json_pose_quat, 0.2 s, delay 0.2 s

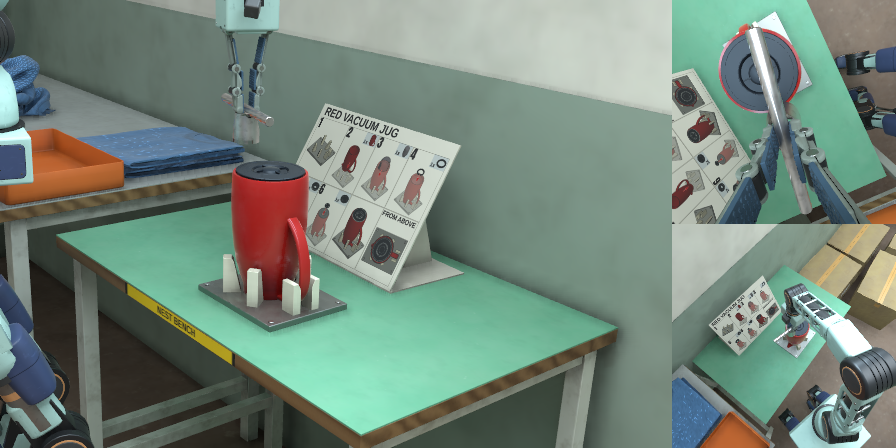R 458 -137 1066, 0 0 -100, -100 0 0, 16. Base. Camera -118 -1653 1391, 43 85 -32, 90 -44 5
{"arm": {"position": [0.458, -0.137, 1.066], "rotation": [0.000, -0.708, 0.706, -0.001], "gripper": 0.016}, "base": [0.000, 0.000, 0.000]}

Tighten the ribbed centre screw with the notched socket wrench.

{"arm": {"position": [0.478, -0.202, 1.059], "rotation": [0.002, -0.756, 0.655, -0.003], "gripper": 0.000}}
